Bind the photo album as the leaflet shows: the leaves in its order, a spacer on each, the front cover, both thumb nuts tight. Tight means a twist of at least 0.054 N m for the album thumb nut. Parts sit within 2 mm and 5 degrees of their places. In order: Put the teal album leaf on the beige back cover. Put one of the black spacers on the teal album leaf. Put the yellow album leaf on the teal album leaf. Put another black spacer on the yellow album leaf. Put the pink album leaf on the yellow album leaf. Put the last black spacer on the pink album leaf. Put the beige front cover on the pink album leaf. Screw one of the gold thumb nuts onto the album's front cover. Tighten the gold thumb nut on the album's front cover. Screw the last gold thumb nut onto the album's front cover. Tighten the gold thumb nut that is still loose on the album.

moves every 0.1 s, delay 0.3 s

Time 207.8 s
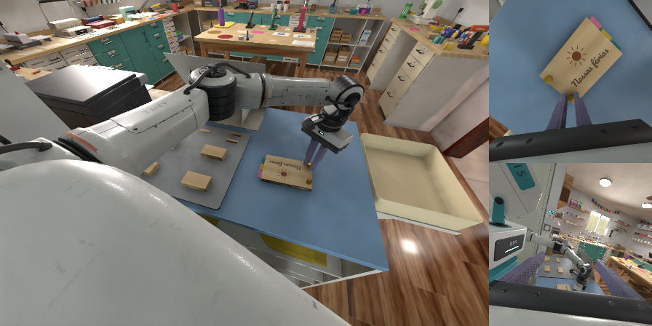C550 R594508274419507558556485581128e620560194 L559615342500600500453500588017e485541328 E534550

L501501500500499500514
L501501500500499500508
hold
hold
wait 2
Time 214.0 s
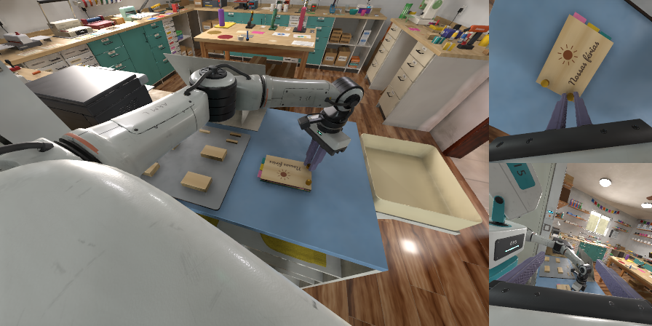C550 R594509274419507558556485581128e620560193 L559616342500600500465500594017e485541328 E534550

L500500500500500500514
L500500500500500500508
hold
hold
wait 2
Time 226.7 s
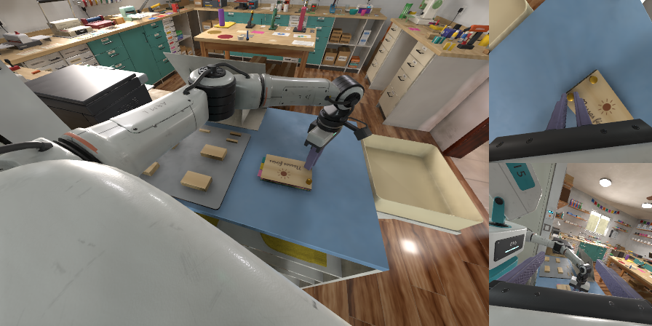C550 R594508274419507558556485581128e620560194 L559615342500600500414500448017e485541328 E534550

L500506500500556500500
L500506500500556500500
L500506500500556500500
L500505500500555501500
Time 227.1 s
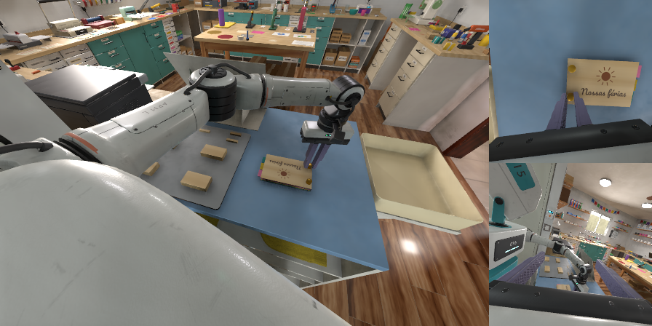C550 R594508274419507558556484581128e620560194 L559615342500600500402500519017e485541328 E534550

L500505500500552500500
L500504500500533500500
hold
hold
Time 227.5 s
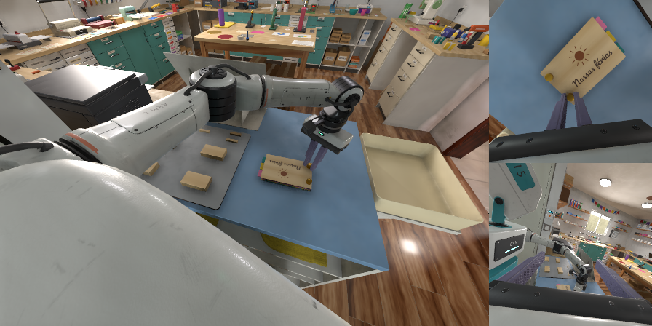C550 R594508274419507558556485581128e620559194 L559616342500600500448500585018e485541328 E534550

hold
L500500500
hold
hold
hold
L500500500500500500515
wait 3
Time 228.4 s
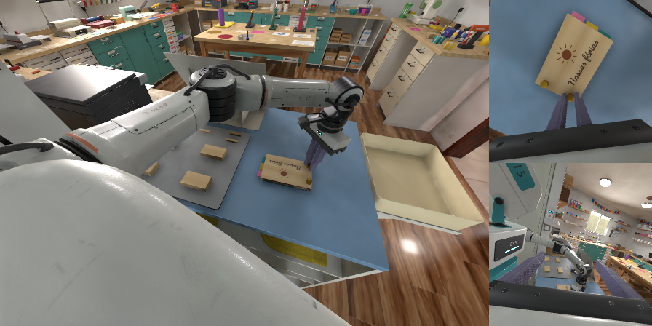C550 R594508274419507558556485581128e620559194 L559616342500600500465500594017e485542328 E534550

hold
hold
L500495500
L499489500
L496479497
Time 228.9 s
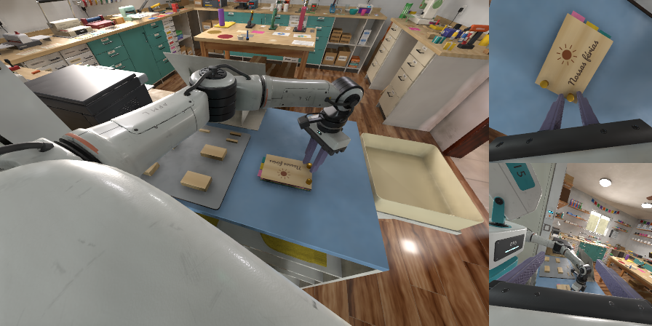C550 R594508274419507558556485581128e620559194 L559616342500600500465500594032e485542328 E534550

L491470494500500500540
L484464488500500500540
L477464483500500500540
L476468482500500501540
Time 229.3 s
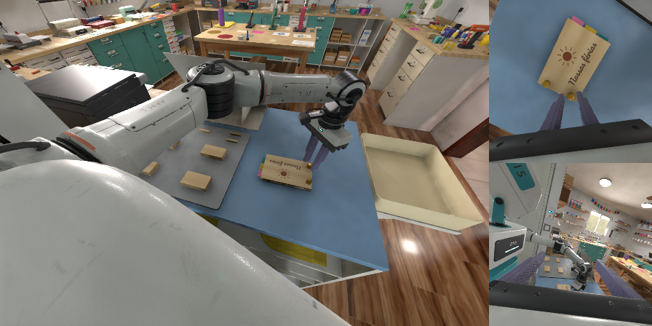C550 R594508274418507558556485581128e620559194 L558611342500600500465500594032e484539329 E534550

L479472484499500501540
L485479488499500501540
L490487492499500501529
L495494496
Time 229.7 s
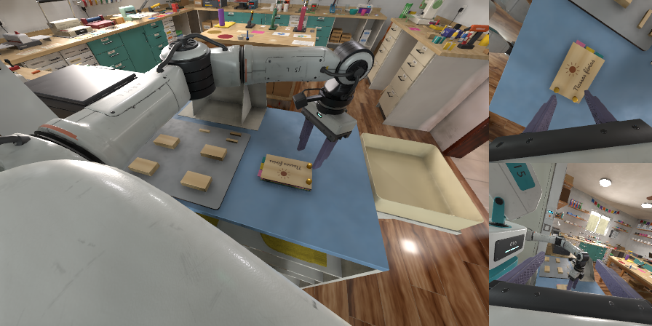C550 R594508274418507558556485581128e620559194 L550596336501600501465499594078e474531333 E534550

L498498499
hold
hold
hold
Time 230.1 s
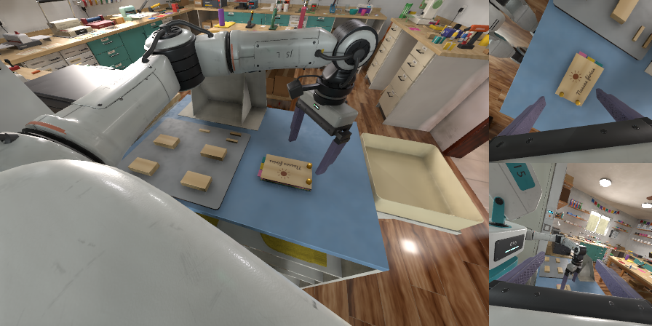C550 R594508274418507558556485581128e620559194 L545589332500600500465500594128e470528334 E534550

hold
hold
hold
hold
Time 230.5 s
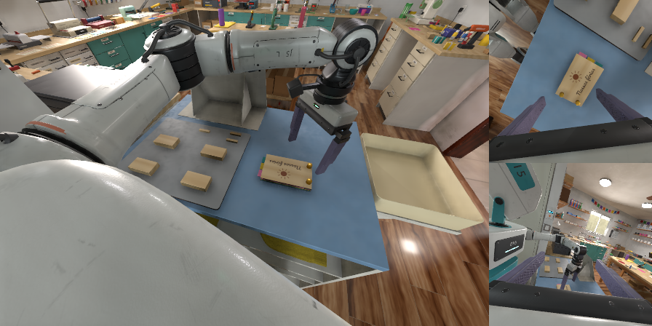C550 R594508274418507558556485581128e620559194 L544589332500600500465500594128e470528334 E534550

hold
hold
hold
hold
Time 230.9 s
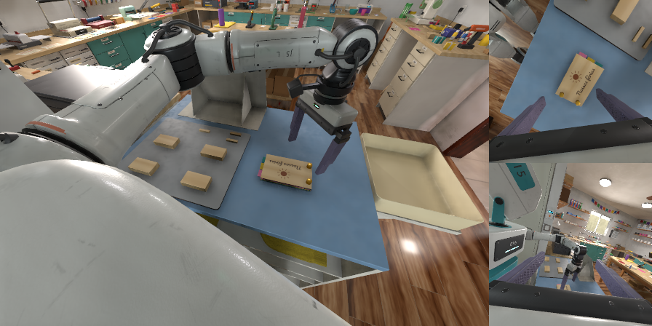C550 R594508274418507558556485581128e620559194 L544589332500600500465500594128e470528334 E534550

done
